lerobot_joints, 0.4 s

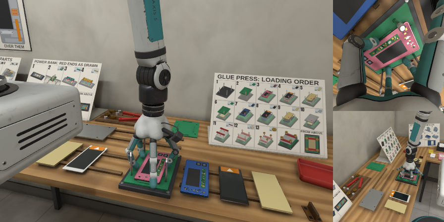R joints 28 34 133 0 13 -118, 378 -165 39, 0 0 -100, 0 100 0, 77, tips 0 -47 147, 113 -37 129, 27 37 147, -27 37 147, -110 -35 132. Torso joints 737. Base. Camera -93 -298 361, 93 19 -32, 22 -98 4
{"j1.pos": 27.6, "j2.pos": 33.7, "j3.pos": 133.4, "j4.pos": 0.4, "j5.pos": 12.6, "j6.pos": -118.0, "grip.pos": 49, "thumb_x.pos": 0.0, "thumb_y.pos": -46.9, "thumb_z.pos": 146.8, "index_x.pos": 113.3, "index_y.pos": -36.7, "index_z.pos": 128.7, "middle_x.pos": 27.2, "middle_y.pos": 37.4, "middle_z.pos": 146.7, "ring_x.pos": -27.2, "ring_y.pos": 37.4, "ring_z.pos": 146.7, "little_x.pos": -109.8, "little_y.pos": -35.3, "little_z.pos": 132.1, "t1.pos": 736.9, "forward.pos": 0.0, "left.pos": 0.0, "turn_left.pos": 0.0}

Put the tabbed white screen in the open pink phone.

{"j1.pos": 26.6, "j2.pos": 27.7, "j3.pos": 135.6, "j4.pos": 0.3, "j5.pos": 16.4, "j6.pos": -117.0, "grip.pos": 52, "thumb_x.pos": 0.0, "thumb_y.pos": -48.8, "thumb_z.pos": 146.8, "index_x.pos": 112.4, "index_y.pos": -36.6, "index_z.pos": 128.8, "middle_x.pos": 29.2, "middle_y.pos": 39.4, "middle_z.pos": 146.7, "ring_x.pos": -29.2, "ring_y.pos": 39.4, "ring_z.pos": 146.7, "little_x.pos": -112.8, "little_y.pos": -36.6, "little_z.pos": 128.7, "t1.pos": 737.0, "forward.pos": 0.0, "left.pos": 0.0, "turn_left.pos": 0.0}
